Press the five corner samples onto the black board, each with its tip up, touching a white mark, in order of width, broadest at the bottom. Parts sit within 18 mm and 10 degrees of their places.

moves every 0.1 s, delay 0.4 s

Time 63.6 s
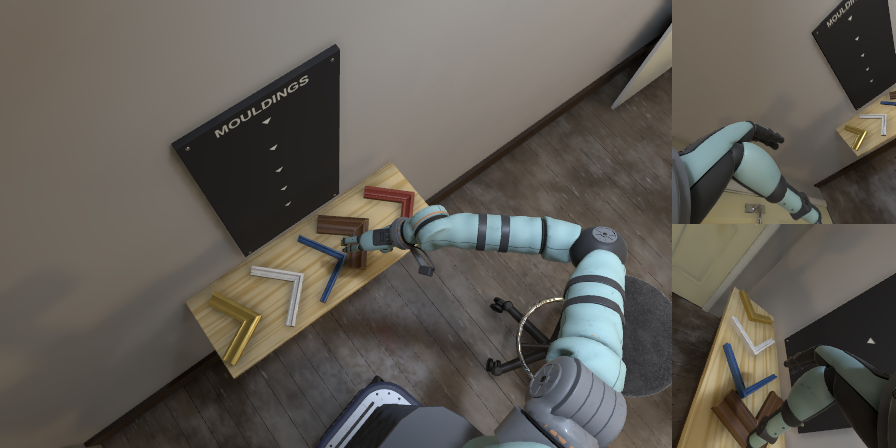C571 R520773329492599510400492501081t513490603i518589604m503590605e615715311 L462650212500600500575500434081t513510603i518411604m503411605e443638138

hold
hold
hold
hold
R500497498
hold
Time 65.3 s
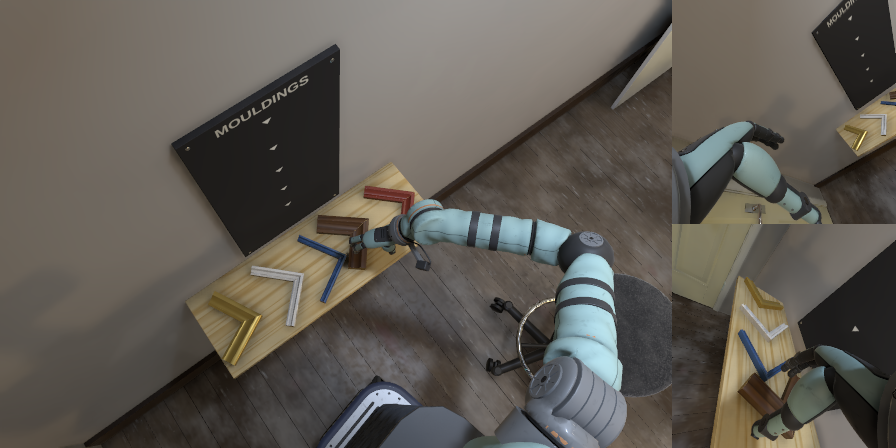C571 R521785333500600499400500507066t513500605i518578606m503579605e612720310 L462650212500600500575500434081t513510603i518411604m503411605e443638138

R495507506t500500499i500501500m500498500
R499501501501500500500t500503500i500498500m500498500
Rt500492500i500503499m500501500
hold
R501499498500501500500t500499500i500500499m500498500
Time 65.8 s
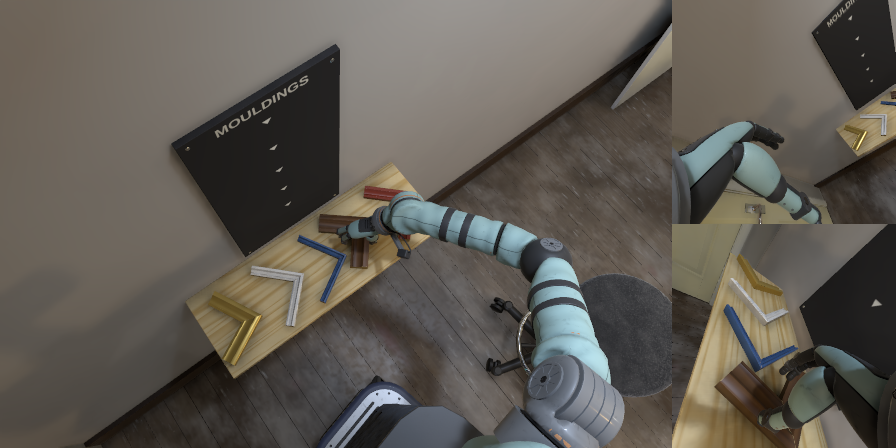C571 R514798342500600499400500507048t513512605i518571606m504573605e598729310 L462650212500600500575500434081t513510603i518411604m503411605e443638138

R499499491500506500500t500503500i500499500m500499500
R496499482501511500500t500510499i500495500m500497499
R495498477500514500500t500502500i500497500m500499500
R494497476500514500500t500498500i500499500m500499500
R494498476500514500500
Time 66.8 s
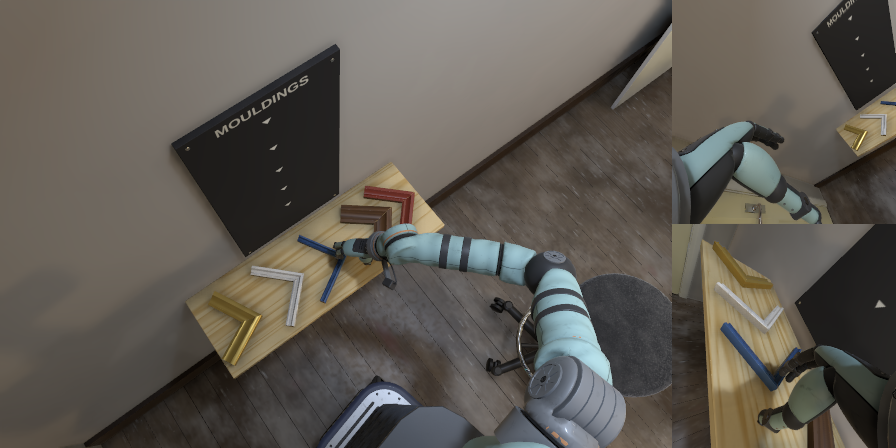C571 R511798331501600500405501531049t513509605i518570605m504571605e601734305 L462650211500600500575500434081t513510603i518411604m503411605e443638138

R502498501500499500500
R508499508500496500500
R514499515500493500500
R517499518500491500500
R517500520500491500500
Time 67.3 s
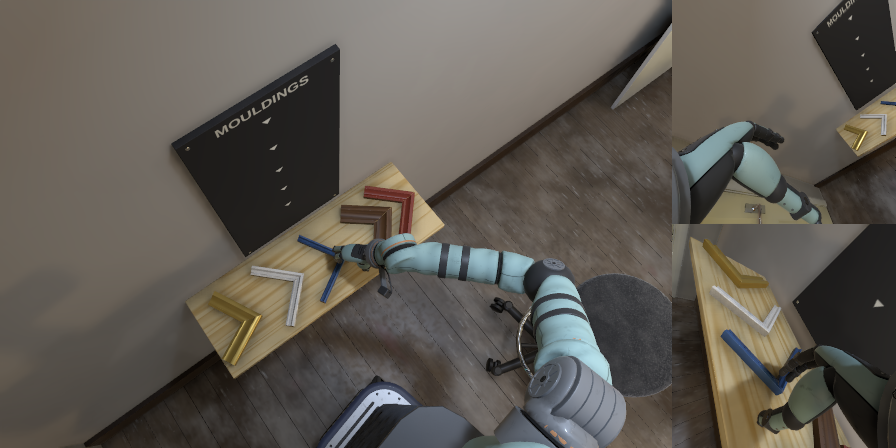C571 R510798328500600500408500539050t513508605i518570605m504571605e601737302 L462650212500600500575500434081t513510603i518411604m503411605e443638138

R517500520500491500500
R518499520500491500500
R518499520500492500500
R517499519500492500500
R517499519500491500500
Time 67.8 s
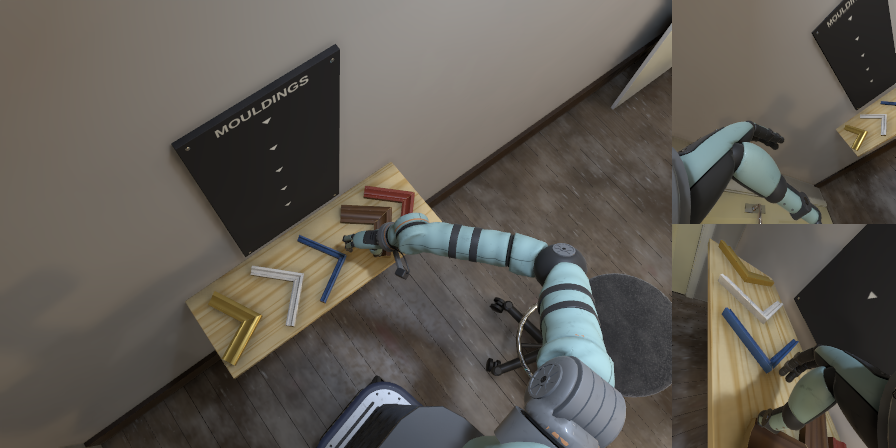C571 R518798337500600500403500525050t513508605i518570605m504571605e604729307 L462650212500600500575500434081t513510603i518411604m503411605e443638138

R516500518501491500500
R509505510
R503510502500498499500
R500512499
R500511499
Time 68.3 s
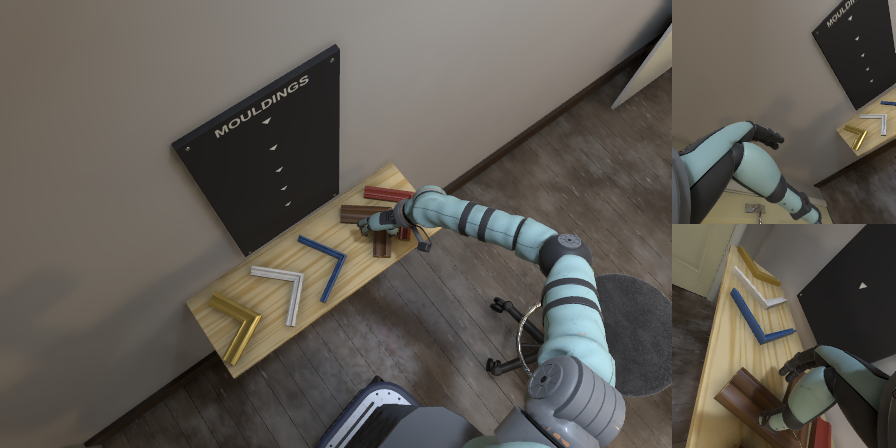C571 R527799348500600500400500509050t513508605i518570605m504571605e605724310 L462650212500600500575500434081t513510603i518411604m503411605e443638138

R500508499
R501505499
hold
hold
hold
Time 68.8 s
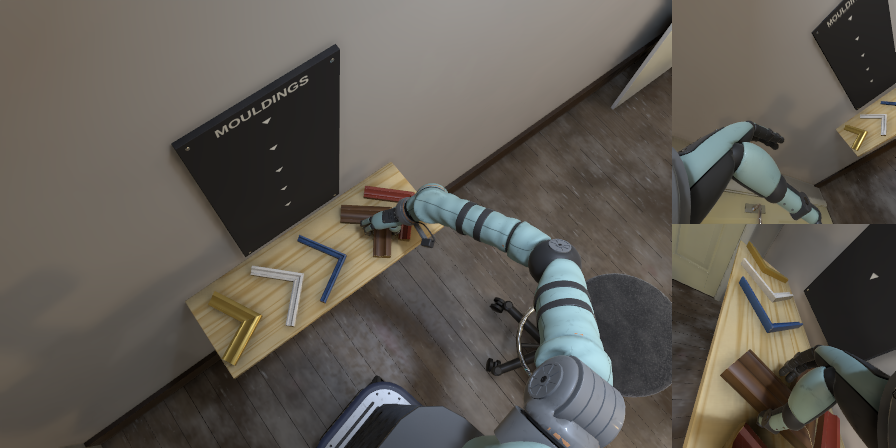C571 R529805350500600500400500505050t513508605i518570605m504571605e601728309 L462650212500600500575500434081t513510603i518411604m503411605e443638138

R500500499
hold
R500500499
hold
Ri500501500
R501500499500500500500
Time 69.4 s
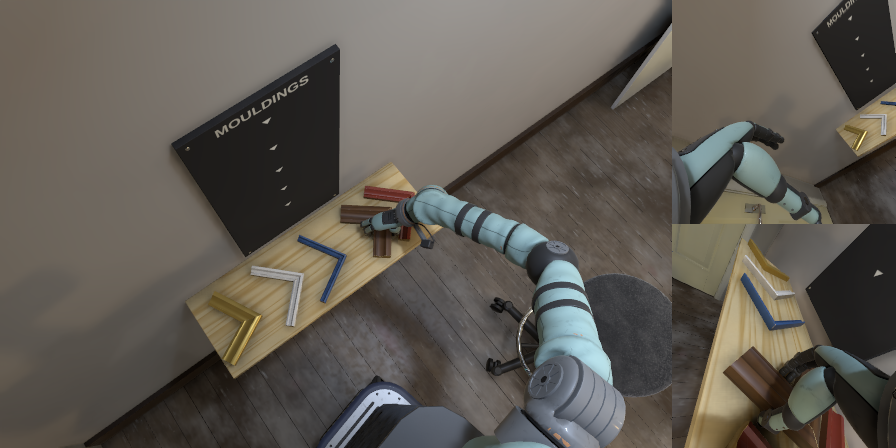C571 R529806350500600500400500506050t513508605i518570605m504570605e601729308 L462650212500600500575500434081t513510603i518411604m503411605e443638138

Rm500501501
Rt500503500i500497501m500498501
R500498499t500505500i500495500m500495500
R501496499t500501500
Rt500499500i500495500m500495500
Ri500495500m500495500
Ri500495500m500495500
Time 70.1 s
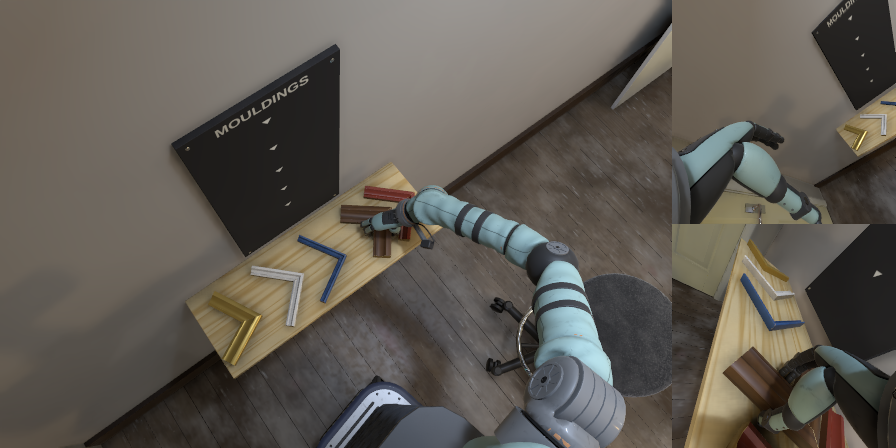C571 R529806350500600500400500506049t513508605i518569606m503570605e601729308 L462650211500600500575500434081t513510603i518411604m503411605e443638138

R501498499i500497500m500495500
R502498499t500505500m500499500
Rt501515499i500493499m500498499
R501498499t502523496i500488497m500496498
Rt502523496i500486497m500493498
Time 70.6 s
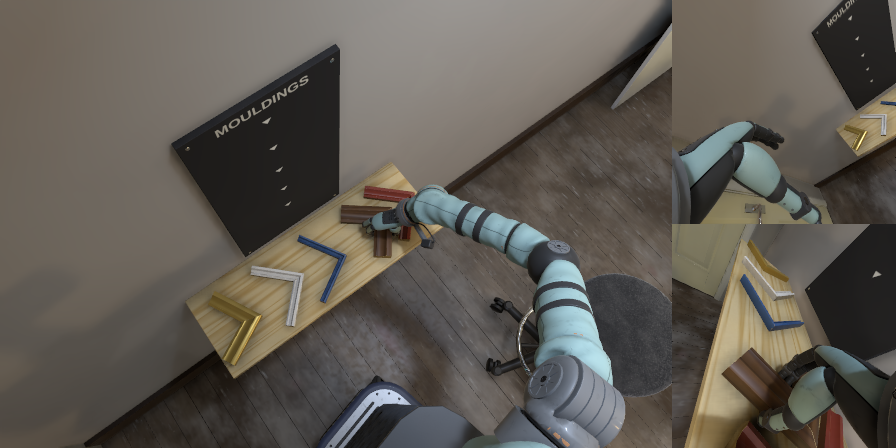C571 R529806350500600500400500506042t513508605i518563605m503563605e601729308 L462650212500600500575500434081t513510603i518411604m503411605e443638138

Rt501524496i499484496m500491498
Rm500490498
hold
Rt502523495
R501497499
R502491498
R502485496501500500500
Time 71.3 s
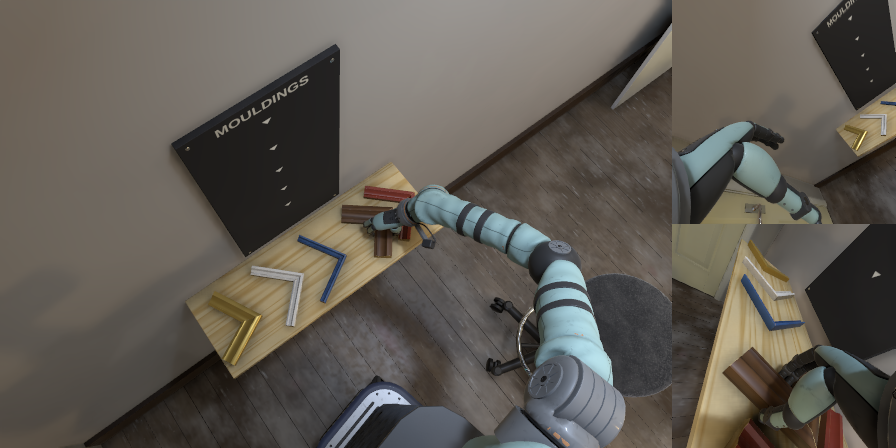C571 R529806350500600500400500506039t513511605i518562605m503562605e601729308 L462650212500600500575500434081t513510603i518411604m503411605e443638138

R500480495504497500500
R497477495507495499500
R495476495512492499500
R493477496515490499500
R490480496515489499500t500524495
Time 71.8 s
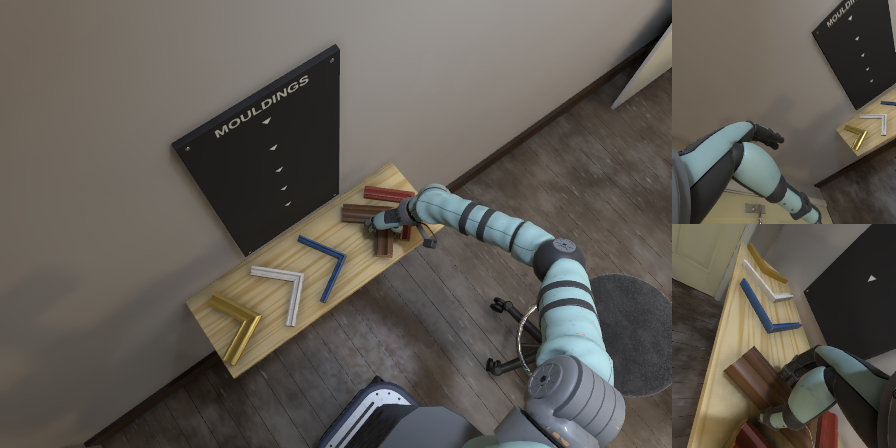C571 R530803349500600501400500506038t513511605i517561605m503562606e604727309 L462650212500600500575500434081t513510603i518411604m503411605e443638138

R488482496516489498500
R488485497516489498500
R488487497516489499500
R486489497516489499500
R486491497516489499500
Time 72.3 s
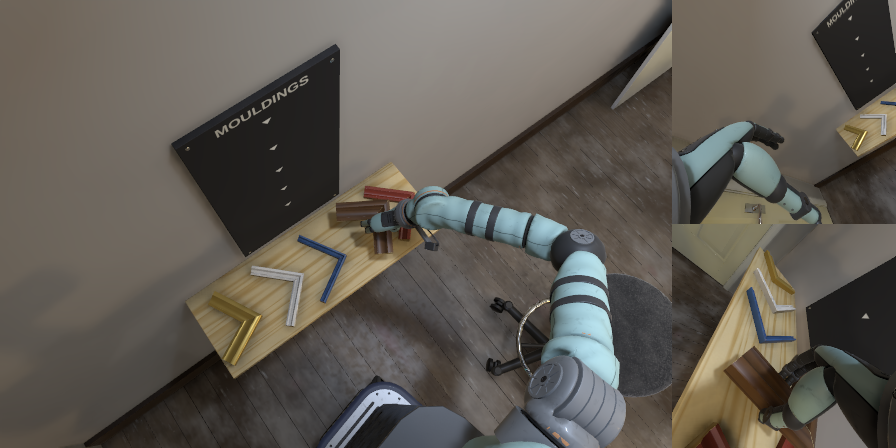C571 R527792348501598520400502493038t513511604i517561605m503562606e609720311 L462650212500600500575500434081t513510603i518411604m503411605e443638138

R485492497516489499500
R485492498516489498500
R484493498516490498500
R484495498516490499500
R485495498516489499500
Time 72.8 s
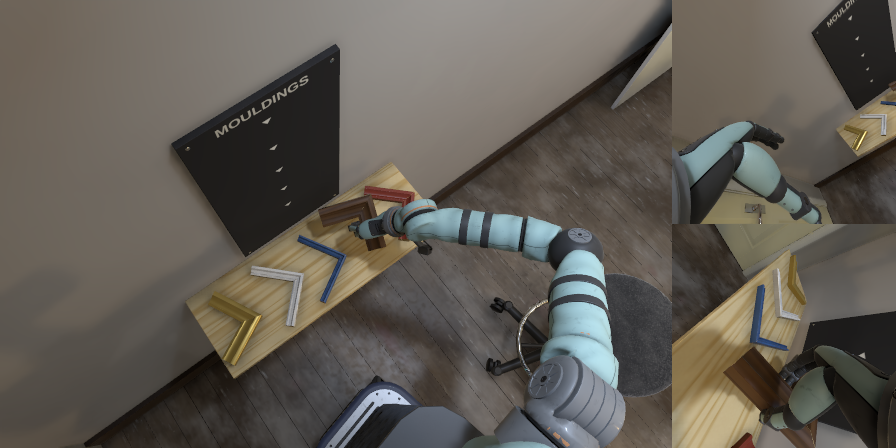C571 R520785348497587549404511474038t512511604i517561605m503562606e608720312 L462650212500600500575500434081t513510603i518411604m503411605e443638138

R485496498516489498500
R484496499516489498500
R484497499516489499500
R485497499516489499500
R485497499516489499500
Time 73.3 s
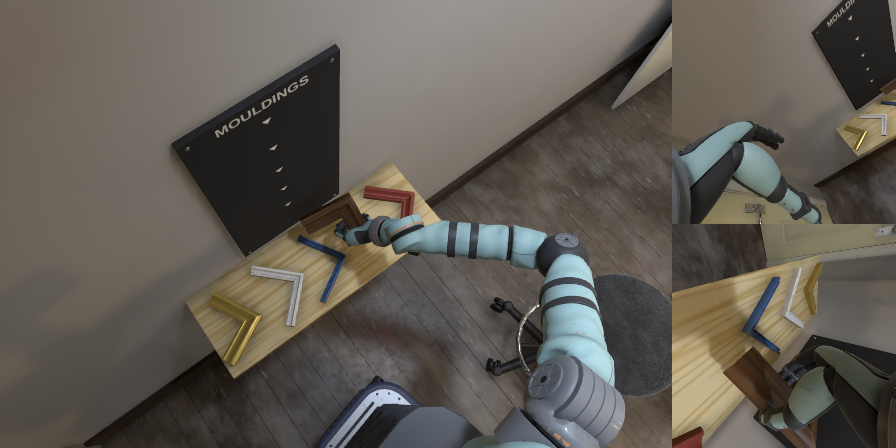C571 R511782348487569571411524460038t512511604i517561605m503562606e603725310 L462650212500600500575500434081t513510603i518411604m503411605e443638138

R485498499516489499500
R486498500516490498500
R486498500516490498500
R486498500516489499500
R487498500516489499500
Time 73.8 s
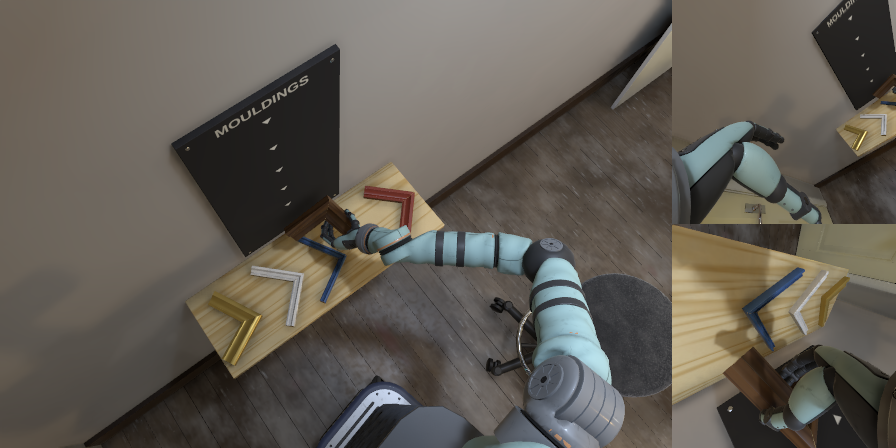C571 R500780349470543585423542452038t512511604i517561605m503562606e598729309 L462650212500600500575500434081t513510603i518411604m503411605e443638138

R489498500515490499500
R490498500513491499500
R490499500511492499500
R491499500509494499500
R492498500507495499500
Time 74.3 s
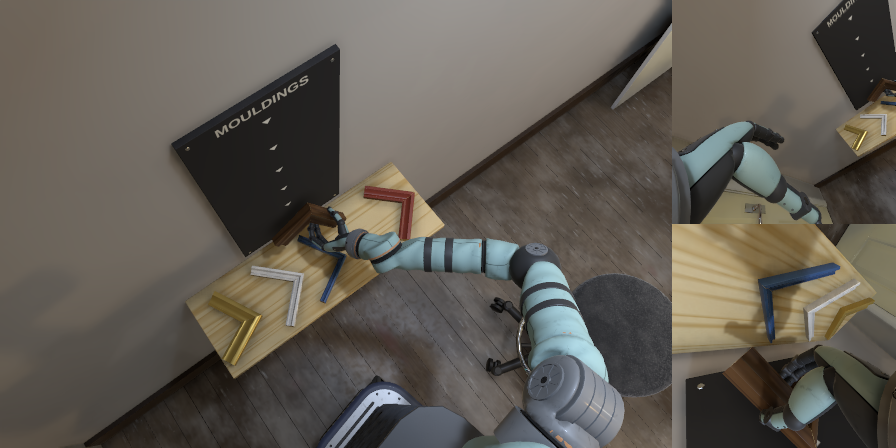C571 R492779350454518587434559453038t512511604i517561605m503562606e593732308 L462650212500600500575500434081t513510603i518411604m503411605e443638138

R495498500505497500500
R497498500503498500500
R499498499
hold
hold
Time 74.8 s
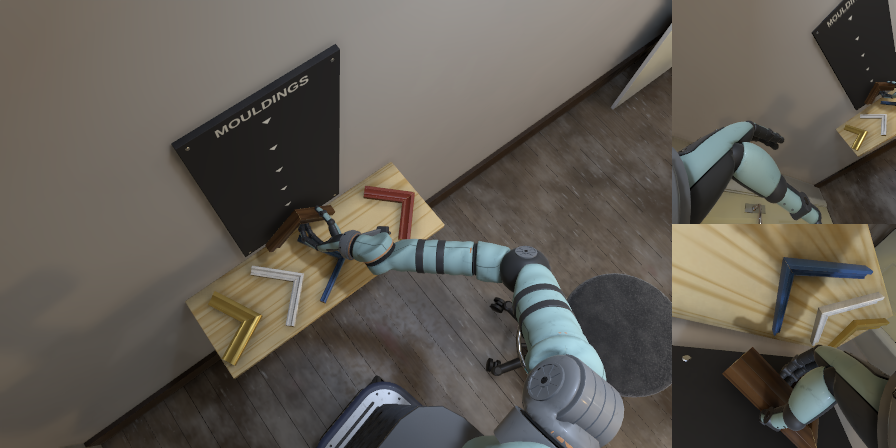C571 R486779350442502582442569457038t512511604i517561605m503562606e589734307 L462650212500600500575500434081t513510603i518411604m503411605e443638138

hold
R498499504500500501500
R495499509500500502500
R495499508
R496499506500500501500
R497498504
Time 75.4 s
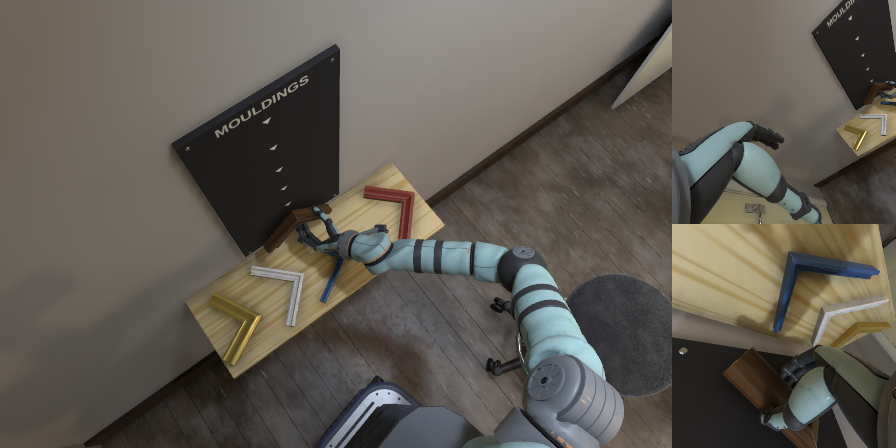C571 R485779350441500581443571458038t512511604i517561605m503562606e589734307 L462650211500600500575500434081t513510603i518411604m503411605e443638138

R498498504
hold
hold
R498498503500500500500t503523495m501491496
hold
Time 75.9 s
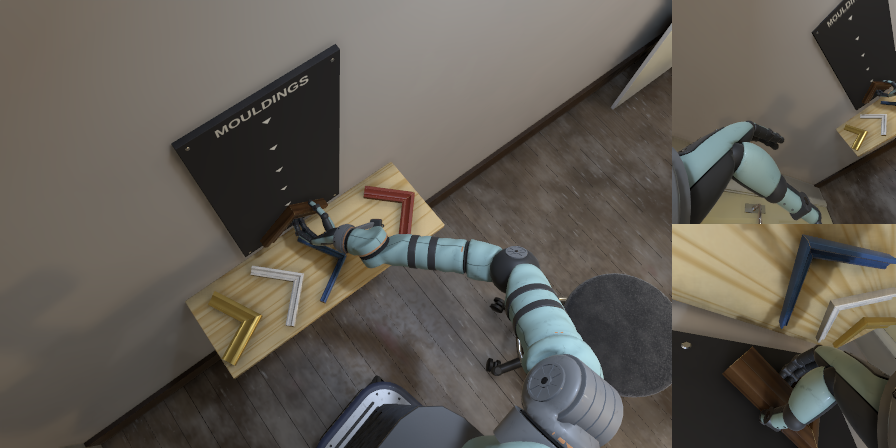C571 R482779354441499581442569458038t512511604i517561605m503562606e585734307 L462650211500600500575500434081t513510603i518411604m503411605e443638138

Rt502518498i500489498m500493498
Rt500506500i500496500m500498501
R500498502t499500500i500501500m499501501
R500498501t500499500i500501500m500501500
R501498500t500499500i500502500m500502500
